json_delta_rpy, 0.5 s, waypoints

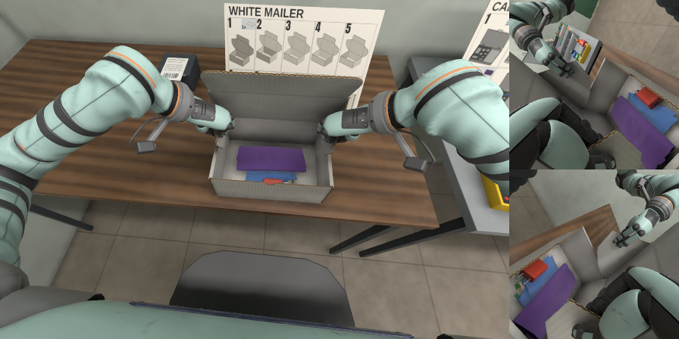R 413 -114 198, 35 1 -94, 5 100 3, 0, tips 14 23 104, 17 34 102, 4 35 103. L 410 108 197, 34 1 -94, -8 100 -2, 0, tips 14 -23 104, 18 -34 102, 4 -35 103. Base. Head 6 54. Camera 129 7 568, 47 6 -88, 10 -100 -1

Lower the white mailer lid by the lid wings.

{"right": {"position": {"x": -3.6, "y": 0.7, "z": -5.6}, "rotation": {"roll": 0.2, "pitch": -1.4, "yaw": 0.2}, "thumb": {"thumb_x": 0.8, "thumb_y": 8.1, "thumb_z": -1.9}, "index": {"index_x": -0.9, "index_y": -5.4, "index_z": -2.8}, "middle": {"middle_x": 0.0, "middle_y": -0.2, "middle_z": -0.1}}, "left": {"position": {"x": -3.3, "y": -0.4, "z": -5.6}, "rotation": {"roll": 0.1, "pitch": -1.8, "yaw": -0.2}, "thumb": {"thumb_x": 0.6, "thumb_y": -7.6, "thumb_z": -2.0}, "index": {"index_x": -1.2, "index_y": 4.5, "index_z": -2.0}, "middle": {"middle_x": -0.5, "middle_y": -0.4, "middle_z": -0.4}}, "base": {"forward": 0.1, "left": 0.1, "turn_left": 0.0}, "head": {"pan": 0.6, "tilt": -0.2}}
